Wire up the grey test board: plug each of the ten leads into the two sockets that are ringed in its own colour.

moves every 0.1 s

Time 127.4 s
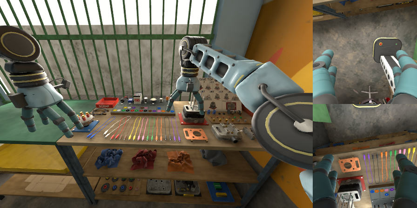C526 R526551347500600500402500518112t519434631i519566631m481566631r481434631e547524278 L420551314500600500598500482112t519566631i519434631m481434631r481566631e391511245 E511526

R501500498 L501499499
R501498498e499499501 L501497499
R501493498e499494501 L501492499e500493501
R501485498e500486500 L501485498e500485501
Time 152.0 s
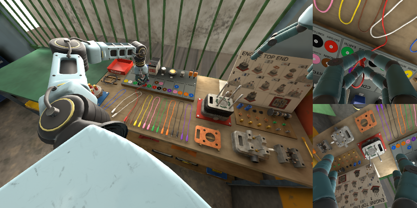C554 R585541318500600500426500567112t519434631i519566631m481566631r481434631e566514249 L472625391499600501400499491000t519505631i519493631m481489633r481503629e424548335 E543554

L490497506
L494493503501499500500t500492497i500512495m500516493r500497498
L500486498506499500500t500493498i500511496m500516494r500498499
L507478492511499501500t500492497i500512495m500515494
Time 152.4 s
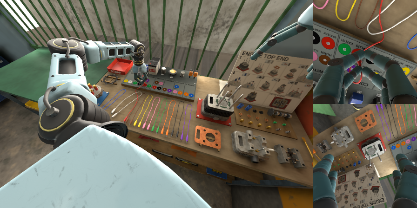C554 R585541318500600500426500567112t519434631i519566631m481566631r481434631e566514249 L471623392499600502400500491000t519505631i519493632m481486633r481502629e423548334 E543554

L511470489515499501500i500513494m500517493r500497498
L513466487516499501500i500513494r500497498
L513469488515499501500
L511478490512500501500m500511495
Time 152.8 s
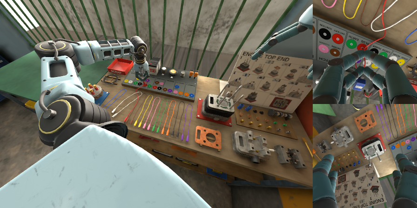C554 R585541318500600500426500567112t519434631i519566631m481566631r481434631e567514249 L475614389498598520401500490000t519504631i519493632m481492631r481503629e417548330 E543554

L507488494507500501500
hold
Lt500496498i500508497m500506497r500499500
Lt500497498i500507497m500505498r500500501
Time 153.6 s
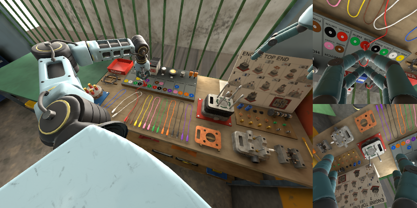C554 R585541318500600500426500567112t519434631i519566631m481566631r481434631e567514249 L476611388497597525400500490000t519506631i519493632m481493631r481506630e416548329 E543554

L495506490495514500500m500504498
L495508489493517500500
L495511489493518500500t500497499
L495514489493519500500r500497499
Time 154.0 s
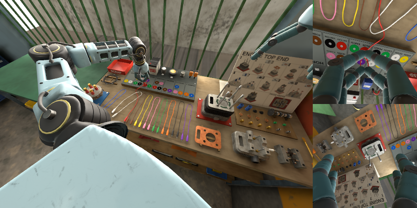C554 R585541318500600500426500567112t519434631i519566631m481566631r481434631e567514249 L475614385501598519400500508000t519506631i519494631m481493631r481506630e414549328 E543554

L496523491494516501500i500505498
L497535494495512501500
L499543497t500497498
L500541500
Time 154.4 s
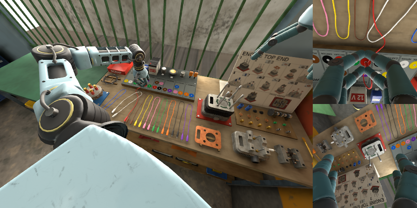C554 R585541318500600500426500567112t519434631i519566631m481566631r481434631e567514249 L474624383503599512403500523000t519506631i519494631m481493631r481506630e415550329 E543554

L500532500500501500500
L500521499t500498499i500504498
L498511499
L496504499
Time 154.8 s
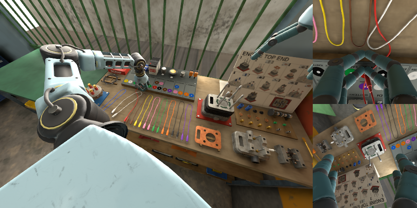C554 R585541318500600500426500567112t519434631i519566631m481566631r481434631e567514249 L474633383503599512403500524000t519506631i519494631m481493631r481506630e418550330 E543554

L492502501i500504498
L488502503
L484501504
L481501505
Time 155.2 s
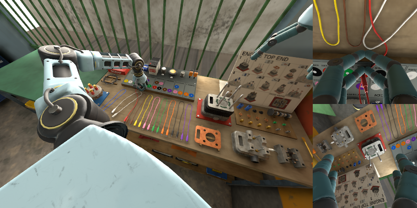C554 R585541318500600500426500567112t519434631i519566631m481566631r481434631e567514249 L471634385503599512403500525000t519506631i519494631m481493630r481506630e416551330 E543554

L483501504t500489495i500515492m500515493r500487494
L487500502t500482490i500526484m500525485r500477486
L494493499t500485492i500523486m500522487r500480488
L500479497t500496497i500509494m500509494r500493495
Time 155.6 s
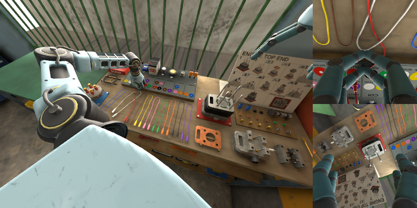C554 R585541318500600500426500567112t519434631i519566631m481566631r481434631e567514249 L467633386503599512403500524000t519505630i519494630m481494630r481504629e414551328 E543554

L507467498t500509501i500493500m500494500r500508501
L512462501499500500500t500513501i500488501m500489501r500512502
L515468506r500511502
L517478512498500501500
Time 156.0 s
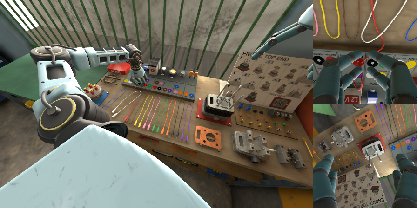C554 R586541318500600500426500567112t519434631i519566631m481566631r481434631e567514249 L469624386503599512403500524011t519514631i519487631m481487630r481512630e414550328 E543554

L515488513t500501500i500498500
hold
hold
hold
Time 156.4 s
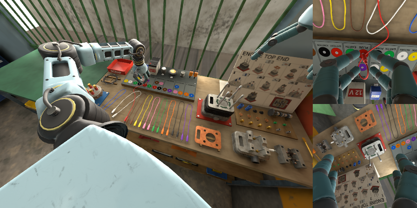C554 R585541318500600500426500567112t519434631i519566631m481566631r481434631e567514249 L473620390502600510403500524018t519517631i519483631m481483631r481517631e418549331 E543554

hold
hold
L498508500498500500500t500497500i500503500m500503500r500497500
L497516502497500501500t500498499i500505498m500505498r500495498
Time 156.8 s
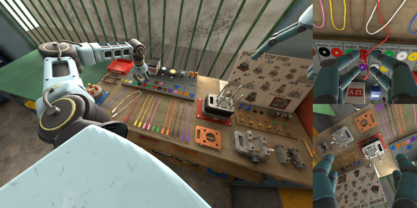C554 R585541318500600500426500567112t519434631i519566631m481566631r481434631e567514249 L473620390502599510403500524017t519517631i519483631m481483631r481517631e419549331 E543554

L497518501497500501500t500498500i500502500m500502500r500498500
L499515499t500498500i500504499m500504499r500496499e508499505
L500508498t500499501i500499501m500500501r500500501e504499503
Lt500498499i500503499m500503499r500497499e503498502
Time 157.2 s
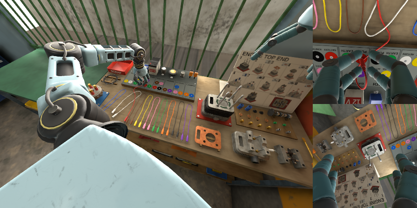C554 R585541318500600500426500567112t519434631i519566631m481566631r481434631e568514248 L472627390501600507403500524010t519514631i519487630m481487630r481513630e421549332 E543554

Lt500500501i500498501m500499501r500501501
Lt500496501i500503501m500504501r500496501
Li500503501m500503501r500497501
Lt500494500i500505500m500505500r500495500
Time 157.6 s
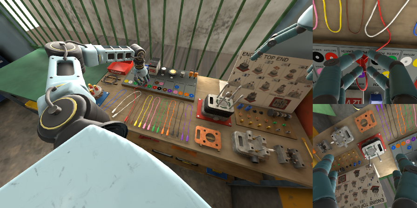C554 R585541318500600500426500567112t519434631i519566631m481566631r481434631e568514248 L473627390501600507403500524006t519511632i519489631m481489631r481511631e421549333 E543554

Lt500494500i500505500m500500499r500494500
Lt500495500i500505500r500499500
Lt500498499i500502499m500505498r500496498
Lt500496497i500507496m500511496r500492496
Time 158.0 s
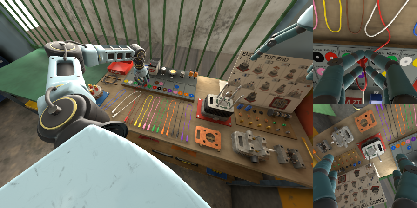C554 R585541318500600500426500567112t519434631i519566631m481566631r481434631e568514248 L473627390502600507403500524000t519506631i519493631m481489631r481508631e421549333 E543554

Lt500498498i500504497m500508498r500495497
Lt500495498i500507497m500510497r500492497
Lt500492497i500511496m500514495r500487495
Lt500491496i500512494m500516493r500485493
Lt500492496i500512494
Lr500486493
hold
L499499500
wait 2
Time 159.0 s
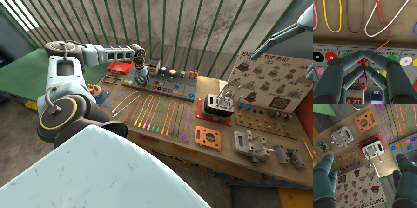C554 R585541318500600500426500567112t519434631i519566631m481566631r481434631e568514248 L472627390502600507403500525000t519505630i519494630m481491631r481508631e421549333 E543554

hold
Lm500515494
Lt500496497i500508496m500511495r500490495
Lt500503500i500500499m500503498r500499498
Lt500507501i500494501m500497500r500504500
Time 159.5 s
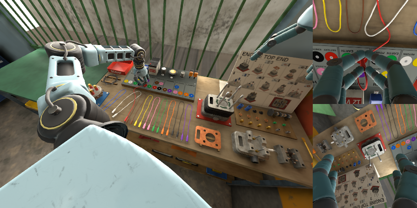C554 R585541318500600500426500567112t519434631i519566631m481566631r481434631e568514248 L472627390502600507403500525000t519507630i519493630m481490631r481509631e421549333 E543554

Lt500507501m500497500r500505500
L500499498i500495501m500497500r500505500
Lt500502500r500502500
hold
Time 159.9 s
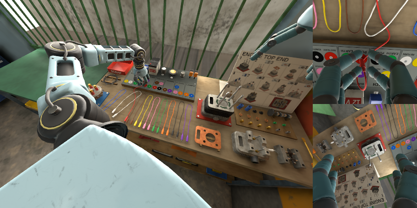C554 R585541318500600500426500567112t519434631i519566631m481566631r481434631e568514248 L472627390501600507403500524009t519513631i519488631m481487631r481513631e421549333 E543554

hold
L501500498
L501501498t500495500i500506500m500506500r500495500
L501501499
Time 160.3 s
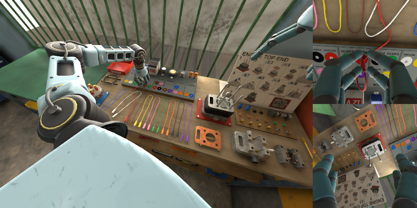C554 R585541318500600500426500567112t519434631i519566631m481566631r481434631e568514248 L473627390501600507403500524004t519511631i519490631m481488632r481511631e421549333 E543554

Lt500495500i500506500m500501500r500495500
L500500499t500495500i500505500
Lt500498499i500504498m500506498r500496498
Lt500496497i500508496m500511496r500492496
Lt500499498i500504497m500507497r500495497
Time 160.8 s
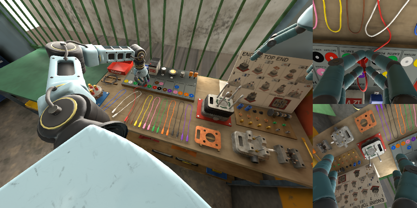C554 R585541318500600500426500567112t519434631i519566631m481566631r481434631e568514248 L473627390502600507403500524000t519507630i519495631m481490631r481509631e422549333 E543554

Lt500496498i500507497m500510497r500492497
Lt500495498i500508496m500511496r500491496
Li500508497
hold
L500499498t500494498i500508496m500511496r500489496
L502499498i500510495m500513495r500488495
L504498497t500493498
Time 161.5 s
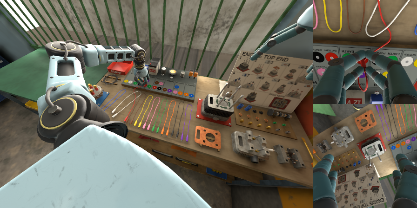C554 R585541318500600500426500567112t519434631i519566631m481566631r481434631e568514248 L473627390502600507403500524000t519507630i519495631m481491631r481509631e421549333 E543554

L505498496
L504497496t500494497m500512495
L503495497t500494497i500509496
L501493498r500489495
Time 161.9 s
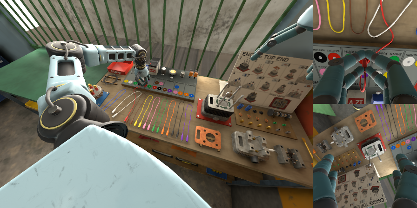C554 R585541318500600500426500567112t519434631i519566631m481566631r481434631e568514248 L474627389501600507403500524000t519506630i519495631m481491631r481509631e422549333 E543554

L500491498
L500488498m500511495
L500486498r500493497
L501483498502497499500
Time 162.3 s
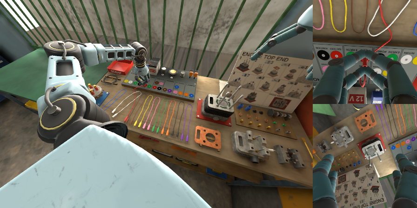C554 R585541318500600500426500567112t519434631i519566631m481566631r481434631e568514248 L474623389502600507403500524000t519506630i519495631m481495630r481505630e421549333 E543554

L501479497505493499500m500507497
L502477496509489498500t500497499i500505498m500503499r500496499
L502476495511487498500t500498499i500504498m500502499r500498499
L502478496511488498500t500499499i500504498
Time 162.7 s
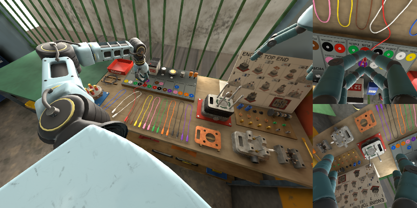C554 R585541318500600500426500567112t519434631i519566631m481566631r481434631e568514248 L475617389502599515401500514000t519507631i519494631m481494631r481506630e417549330 E543554

L502480497509489499500i500504498
L502486497506492500500
hold
L500496498502498500500i500503498
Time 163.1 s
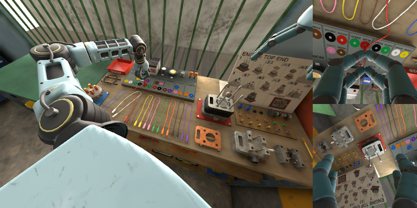C554 R585541318500600500426500567112t519434631i519566631m481566631r481434631e568514248 L476611389501597524400500504000t519508630i519495631m481493630r481507630e415549328 E543554

hold
hold
hold
L500507500497502500500t500499500i500502499m500502499r500498499
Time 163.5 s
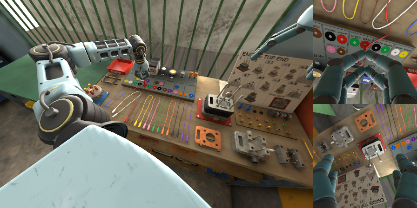C554 R585541318500600500426500567112t519434631i519566631m481566631r481434631e568514248 L475611388501597525400500503000t519507630i519494630m481493630r481507630e415549328 E543554

L500514502494504500500t500503500i500497500m500497500r500503500
L500520504491506501500t500507501i500492501m500492501r500507501
L499520504491506501500t500508501i500491501m500492501r500508501
L500518503492505501500
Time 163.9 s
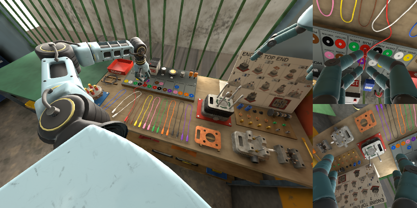C554 R585541318500600500426500567112t519434631i519566631m481566631r481434631e568514248 L475617390501599516400500509009t519513631i519488631m481488631r481512631e418549331 E543554

L500514502494504500500t500502500m500497500
L500508501
hold
hold
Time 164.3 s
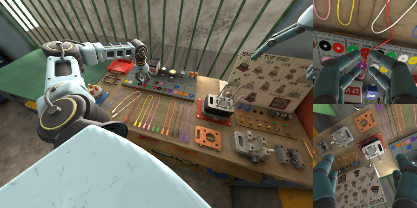C554 R585541318500600500426500567112t519434631i519566631m481566631r481434631e568514248 L475621390502599511401500512015t519515631i519485631m481485631r481515631e420549332 E543554

hold
L499508499497500501500t500499499i500502499m500502499r500498499
L499515500494500501500t500499500i500501500m500501500r500499500
Re499503502 L499518500t500499500i500501500e515499508
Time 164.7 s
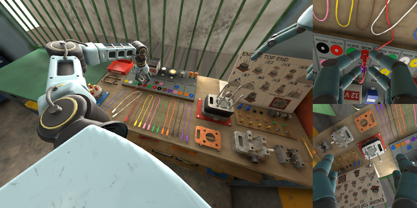C554 R585541318500600500426500567112t519434631i519566631m481566631r481434631e568514248 L475624391501600506401500512013t519515631i519486631m481486631r481514631e422549333 E543554

L500514499
L500508498
hold
hold
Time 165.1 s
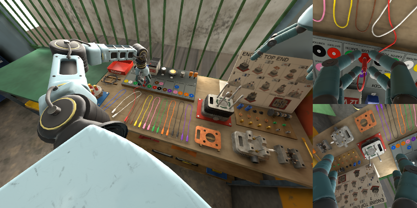C554 R585541318500600500426500567112t519434631i519566631m481566631r481434631e568514248 L475627391501600505401500512012t519514631i519486631m481486631r481514631e424549334 E543554

Lt500495500i500505500m500505500r500494500
hold
Lt500495500i500505500m500505500r500494500
Lt500495500i500505500m500501500r500494500
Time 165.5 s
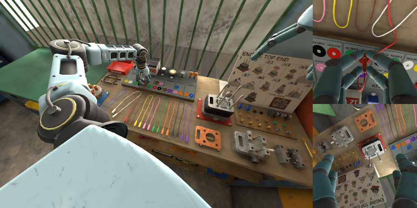C554 R585541318500600500426500567112t519434631i519566631m481566631r481434631e568514248 L475627391501600505401500512003t519509631i519490631m481489632r481510632e424549334 E543554

Lt500495500i500505500r500499499
Lt500500499i500502499m500504498r500496498
Lt500498498i500506497m500510496r500491496
Lt500497498i500507496m500511496r500490496
Lt500496498i500507496r500489495
Lt500499500i500502499m500506498r500494498
Li500502499
Li500501499r500495498
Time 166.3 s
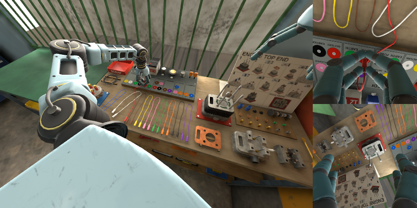C554 R585541318500600500426500567112t519434631i519566631m481566631r481434631e568514248 L475627391501600505401500512000t519507631i519494630m481490631r481509632e424549334 E543554

Lt500502500i500498500m500502499r500498499
Lt500505500i500495500m500499499r500503499
Lt500505501i500494501m500498500r500504500
Lm500498500r500504500
Lt500502500m500498500r500502500
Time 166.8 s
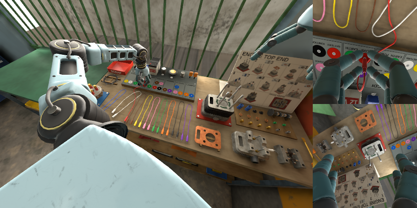C554 R585541318500600500426500567112t519434631i519566631m481566631r481434631e568514248 L475627391501600505401500512008t519512631i519488631m481488631r481512631e424549334 E543554

L500499498m500499500
L500499497
L500499496t500495500i500505500m500505500r500495500
Lt500496500
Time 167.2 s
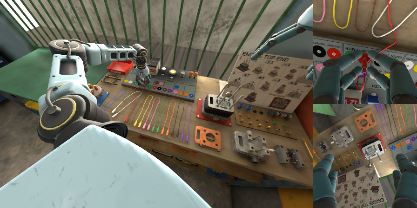C554 R585541318500600500426500567112t519434631i519566631m481566631r481434631e568514248 L475627390501600505401500512009t519513631i519487631m481487631r481513631e424549334 E543554

Lt500495500i500505500m500505500r500495500
Lt500495500i500505500m500500499r500500499
Li500504500m500500499r500500499
Lt500499499i500504498m500507497r500493497
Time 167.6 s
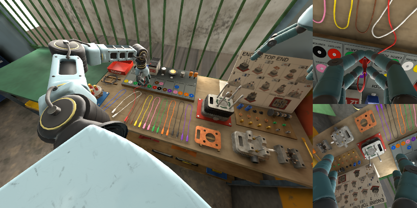C554 R585541318500600500426500567112t519434631i519566631m481566631r481434631e568514248 L475627390501600505401500512000t519507631i519493632m481489631r481511631e424549334 E543554

Lt500499499
Lt500499498m500507498
Li500503498
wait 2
L500499499497500501500
L499500499494500501500t500498500
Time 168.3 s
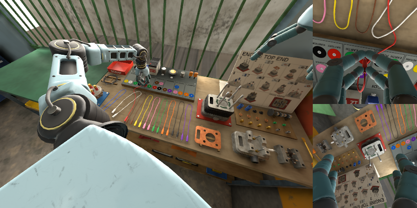C554 R585541318500600500426500567112t519434631i519566631m481566631r481434631e568514248 L475627390501600504401500512000t519507630i519494630m481490631r481509631e424549334 E543554

L499502498491500502500
L499504497490500501500
L499507497489500502500
L499509498490500501500
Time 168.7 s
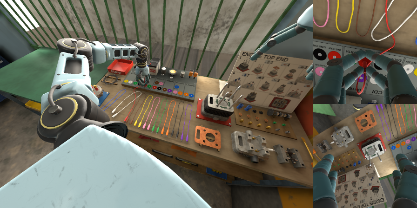C554 R585541318500600500426500567112t519434631i519566631m481566631r481434631e567514249 L475627390500600494401500512000t519507631i519494630m481491631r481509631e428549337 E543554

L498511499493500501500
L498511499
L498511499
L498511499
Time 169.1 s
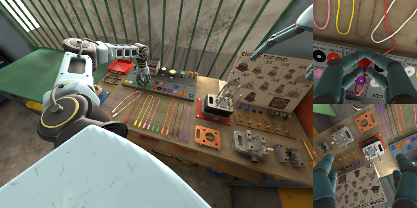C554 R585541318500600500426500567112t519434631i519566631m481566631r481434631e567514250 L475629391499599490401501512000t519507631i519494630m481490631r481509630e431549339 E543554

hold
hold
Lm500509497
hold
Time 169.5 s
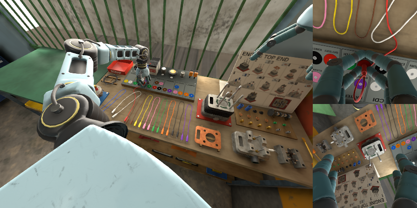C554 R585541318500600500426500567112t519434631i519566631m481566631r481434631e567514248 L474631389499599488401500512000t519507631i519494630m481487632r481510631e432550338 E543554

L499498498
L500496498
L500495499
hold
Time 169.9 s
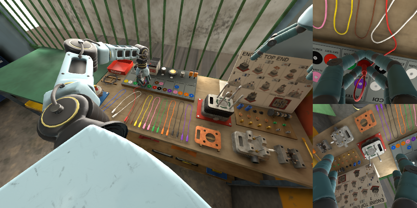C554 R585541318500600500426500567112t519434631i519566631m481566631r481434631e567514248 L474631389499599488401500512000t519507631i519494630m481487632r481510631e431550338 E543554

hold
L500496498
hold
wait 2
Lt500501499i500501499m500507497r500495498
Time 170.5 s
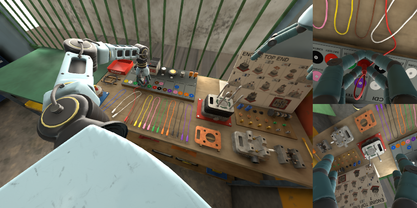C554 R585541318500600500426500567112t519434631i519566631m481566631r481434631e568514248 L475630389499599488401500512000t519507631i519494630m481487632r481510631e431550338 E543554

Lt500504500i500496500m500503498r500500499
Lt500506501i500493501m500500499r500503500
Lt500505501m500500499
Lm500500499r500502500
